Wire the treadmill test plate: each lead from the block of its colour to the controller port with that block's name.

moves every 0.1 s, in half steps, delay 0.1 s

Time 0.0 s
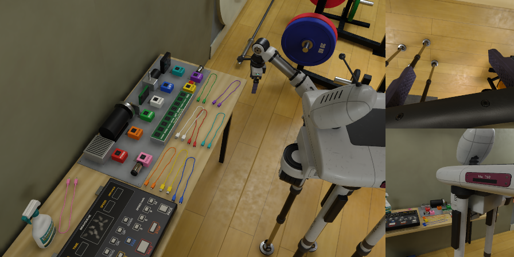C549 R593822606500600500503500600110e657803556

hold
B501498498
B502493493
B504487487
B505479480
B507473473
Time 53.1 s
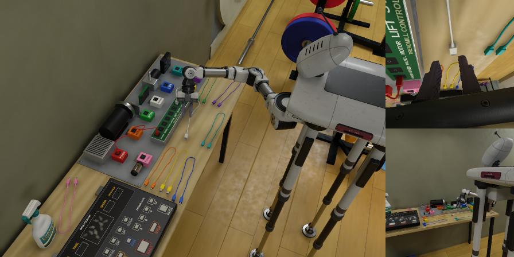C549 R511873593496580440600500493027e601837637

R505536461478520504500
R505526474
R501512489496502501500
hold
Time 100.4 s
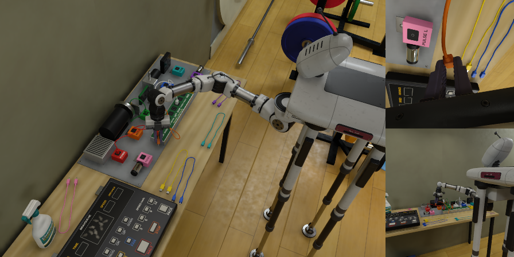C549 R477852537504597477599500517013e549816601

R451474568549452517500e488442460
R444480566547450520500e492452467
R441486563547450524500e501462483
R439494561544450529500e506474500
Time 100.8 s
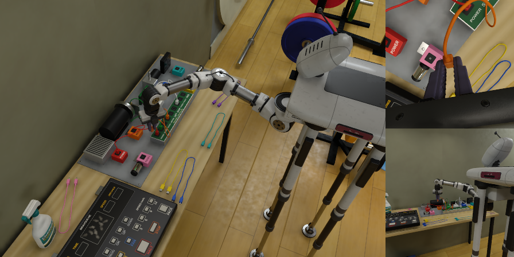C549 R468847550495599509587500549013e546804593

R437500562539450533500e516482520
R437504562535452534500e522490533
R435514565531454537500e526504547
R437526564528456538500e531514556
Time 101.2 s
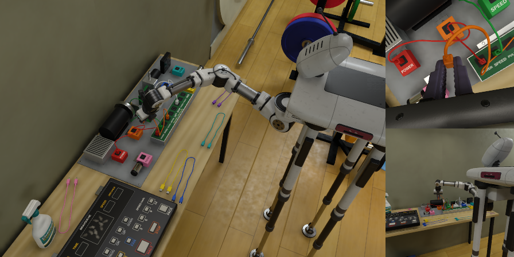C549 R456847563467590529566500575013e549800595

R442548558523460535500e531528558
R452568549517464530500e525540551
R468584532511472524500e521550544
R480588518507482517500e513552530
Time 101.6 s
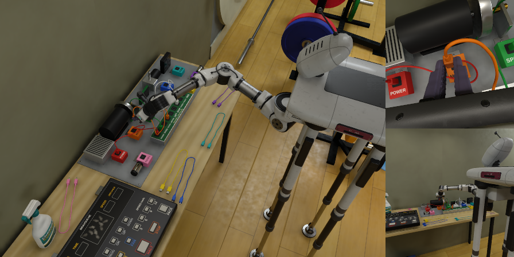C549 R445857574440575530544499590013e554805605

R490582507503490510500e502548514
R492568502e497538503
R498542501e496522499
R500518500
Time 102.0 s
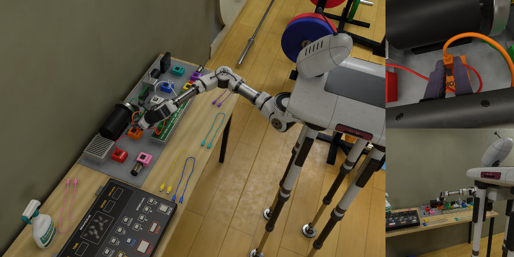C549 R442872576434570527538500593013e555814609

hold
hold
hold
R500506500
R500514500
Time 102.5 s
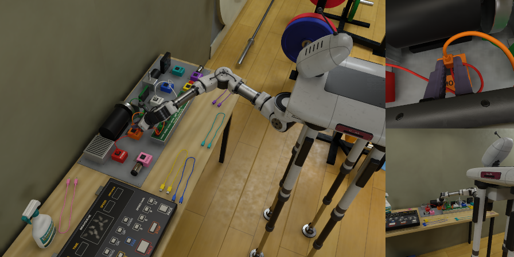C549 R442873576434570527538500593013e555816609

R500520500
R500520500
R500518500
R500516500
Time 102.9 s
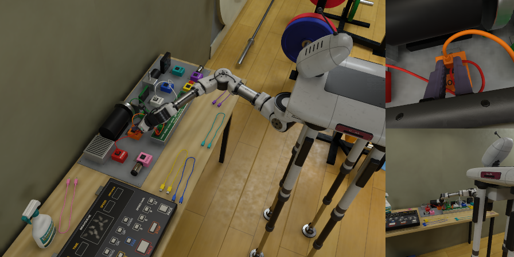C549 R442877576434570527538500593013e555818609

R500510500
hold
hold
R500512500
R500518500499500496500
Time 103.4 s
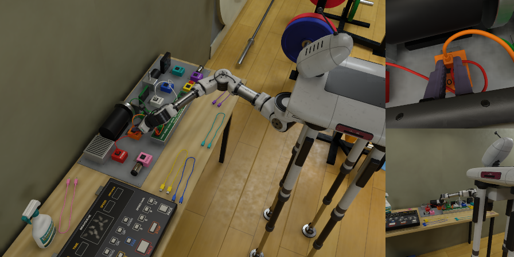C549 R442878576434570527538500592013e555819609

R498526501498500494500
R498530501e496506495
R498530501498500494500
R498528501
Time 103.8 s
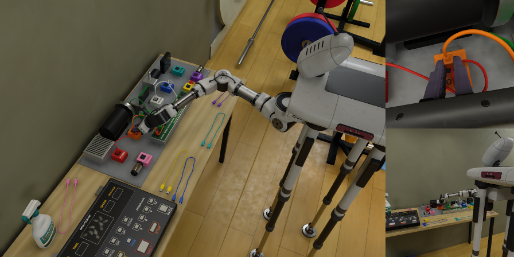C549 R442878576434570527538500592013e554819608

R500518500497500497500
R500510500498500499500
R500506500499500498500
R500502500500500500500
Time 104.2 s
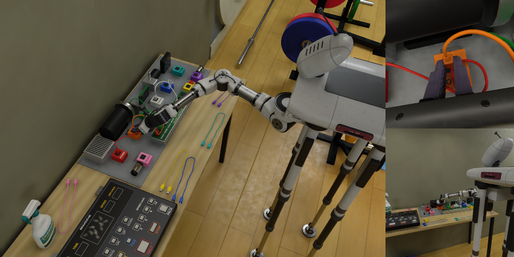C549 R442879576434570527538500593013e555819608

hold
hold
R500496500
R500492500
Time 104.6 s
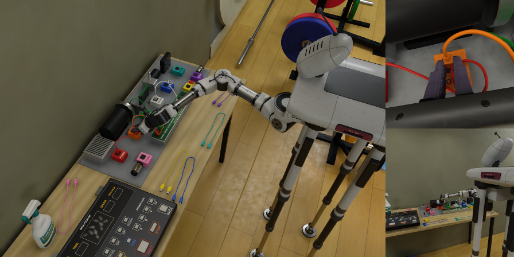C549 R442879576434570527538500593013e555819609

R500486500
R500480500
hold
hold
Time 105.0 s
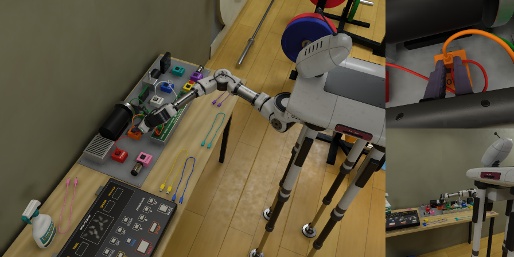C549 R442878576435571527538500592013e555818609

R500500500
hold
hold
hold
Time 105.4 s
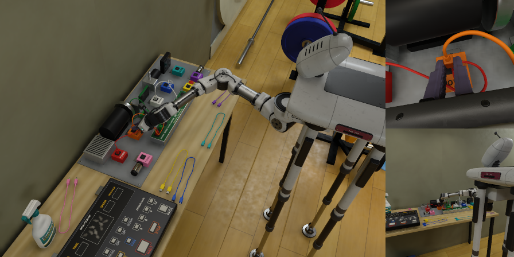C549 R442876576434570527538500593013e555817609

R509500504
R519502507
R526500511e516490518
R526500509
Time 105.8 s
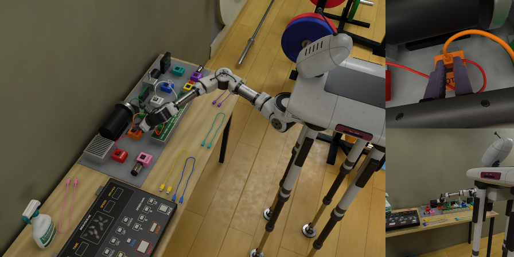C549 R444876576434570527538500593013e556817610

R524500512
R524502510
R524500512
R521500508
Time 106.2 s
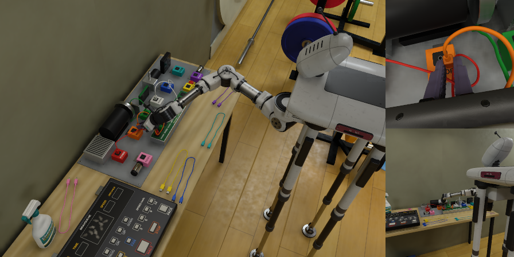C549 R449876578434570527538500593013e560816614

R505500503
R488500495
R476500490
R474500489
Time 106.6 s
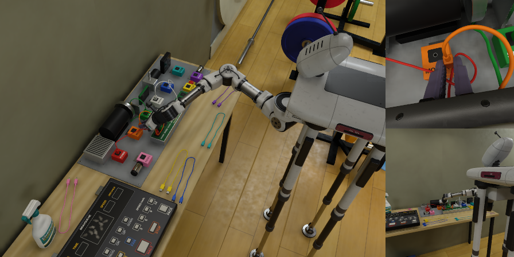C549 R451876579434570527538500593013e561816615

R476500488e479498477
R476500488
R476500490
R477500492
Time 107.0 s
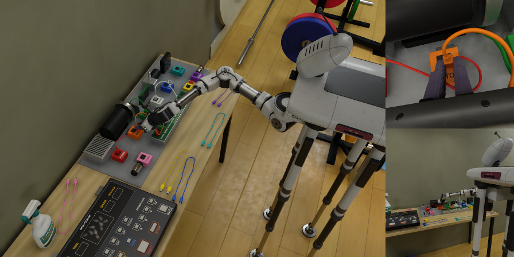C549 R446876577434570527538500592013e557816611

R486500494
hold
hold
hold
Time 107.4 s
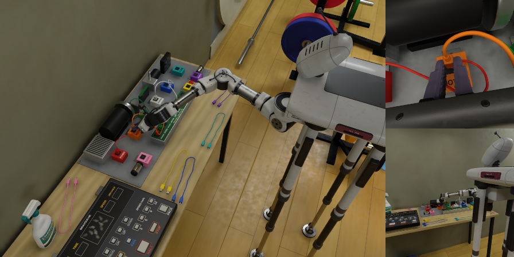C549 R442876576434570527538500593013e555817609

hold
R500504500
R500510500
R500514500
R500514500
hold
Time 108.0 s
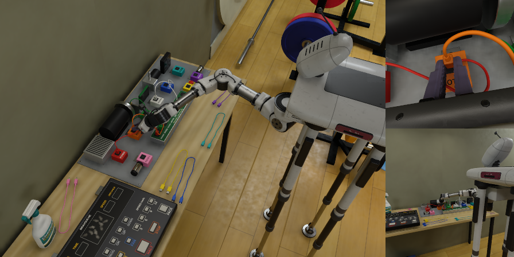C549 R442877576434570527538500593013e555818609

hold
hold
R500512500499500498500
R498518501499500496500
R498526501498500494500
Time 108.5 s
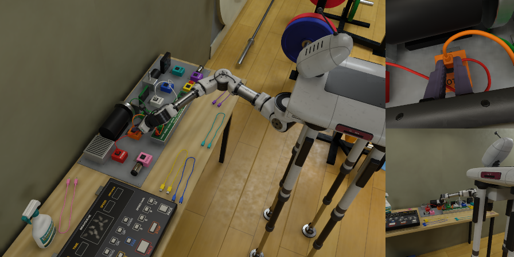C549 R442878576434570527538500592013e555819609

R498530501498500492500
R498528501
R498522501
R500514500499500498500
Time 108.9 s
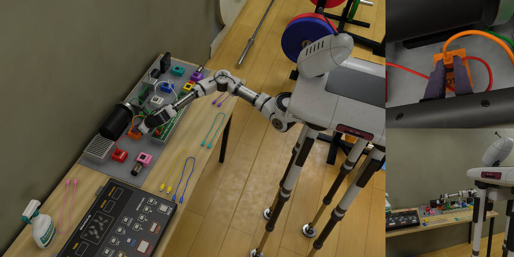C549 R442879576435571527538500592013e554820608

R500506500e502494501
R500500500500500500500e500494500
R500498500e500496500
R500496500501500502500e500494500
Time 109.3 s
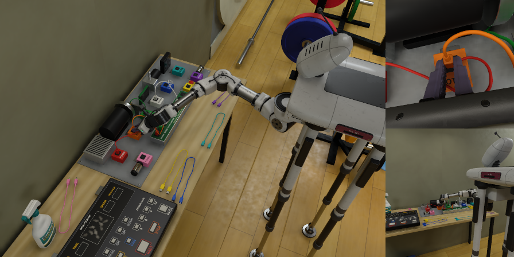C549 R442879576435571527538499592013e555819608

hold
hold
hold
R500496500500500500510
hold
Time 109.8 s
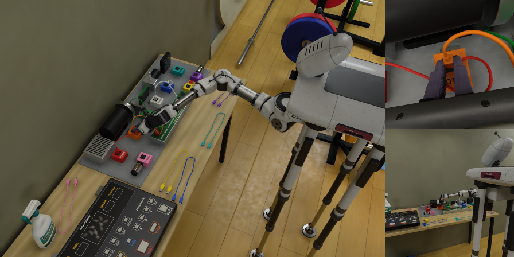C549 R442879576434570527538500592013e555818608

hold
hold
hold
hold
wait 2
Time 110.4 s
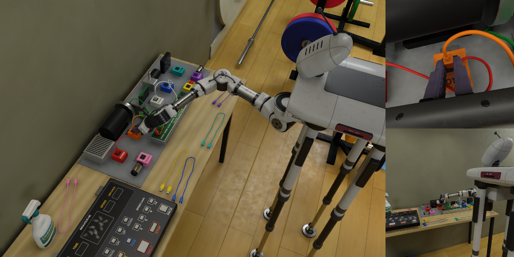C549 R442879576435571527538500592013e555818608

hold
R500504500500500500497
hold
hold
